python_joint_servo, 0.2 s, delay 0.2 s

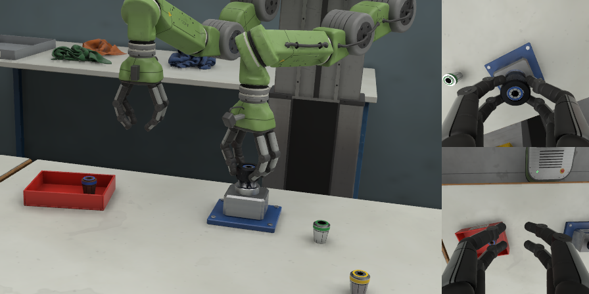R joints 25 -15 61 68 117 151 3, 443 -363 159, 0 0 -100, 0 100 0, 31, tips 18 -23 147, 18 24 147, -18 23 147, -18 -23 147. L joints -33 24 39 31 142 115 -123, 534 -100 106, 0 0 -100, -47 -88 0, 31, tips 19 24 146, 18 -24 146, -18 -23 146, -18 24 146. Torso joints 847. Base. Camera 1787 73 544, -94 -18 -30, -20 98 5
right.servo_j([0.429, -0.262, 1.070, 1.183, 2.046, 2.639, 0.046])
right.gripper.move(0.031)
right.move_thumb(0.018, -0.023, 0.147)
right.move_index(0.018, 0.024, 0.147)
right.move_middle(-0.018, 0.023, 0.147)
right.move_ring(-0.018, -0.023, 0.147)
left.servo_j([-0.580, 0.411, 0.683, 0.544, 2.476, 2.007, -2.144])
left.gripper.move(0.031)
left.move_thumb(0.019, 0.024, 0.146)
left.move_index(0.018, -0.024, 0.146)
left.move_middle(-0.018, -0.023, 0.146)
left.move_ring(-0.018, 0.024, 0.146)
torso.move(0.847)
base.move(0.000, 0.000, 0.000)

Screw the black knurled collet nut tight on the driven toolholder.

right.servo_j([0.429, -0.261, 1.069, 1.182, 2.046, 2.639, 0.046])
right.gripper.move(0.030)
right.move_middle(-0.018, 0.024, 0.147)
left.servo_j([-0.581, 0.405, 0.752, 0.448, 2.497, 1.962, -2.875])
left.gripper.move(0.034)
left.move_thumb(0.019, 0.025, 0.146)
left.move_middle(-0.018, -0.025, 0.146)
left.move_ring(-0.018, 0.025, 0.146)
